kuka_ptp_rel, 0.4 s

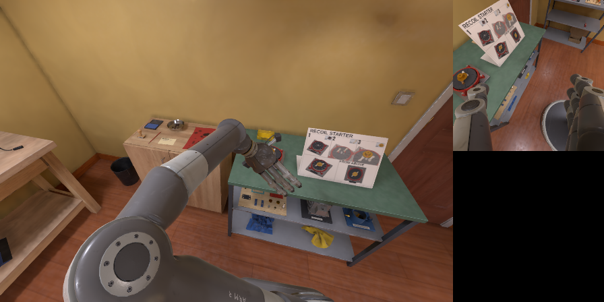R joints -96 52 -94 116 -10 64 148, 510 27 344, 23 -70 -68, -95 -30 -1, 152, tips 0 -92 176, 30 90 178, 0 90 178, -30 90 178. Torso joints 794. Base. Camera 20 169 851, 74 10 -66, 14 -99 0

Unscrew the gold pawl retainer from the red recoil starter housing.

PTP_REL {A1 -0.01, A2 -0.07, A3 -0.13, A4 0.17, A5 0.05, A6 -0.21, A7 -0.04}
SET_base({forward 82.1, left -4.0, turn_left -5.91})
